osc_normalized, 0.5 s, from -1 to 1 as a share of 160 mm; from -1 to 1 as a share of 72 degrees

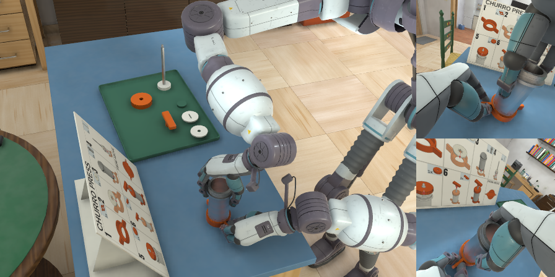R 666 -88 98, 0 -4 -100, 38 -92 3, 56, tips 21 19 153, 34 96 155, 9 95 154. L 672 -34 19, 4 -72 -70, -100 -5 0, 0, tips 21 -48 153, 24 -70 155, 8 -56 78. Base. Camera 1215 551 1065, -46 -58 -67, -80 60 3

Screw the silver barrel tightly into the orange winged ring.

[0.001, -0.002, -0.003, 0.003, 0.007, 0.655, -0.29, 0.000, -0.056, 0.000, 0.002, 0.070, -0.006, 0.000, 0.077, 0.002, 0.000, 0.000, 0.000, 0.000, 0.000, 0.000, 1.00, 0.000, 0.000, 0.000, 0.000, 0.000, 0.000, 0.000, 0.000, 0.000, 0.000, 0.000, 0.000]
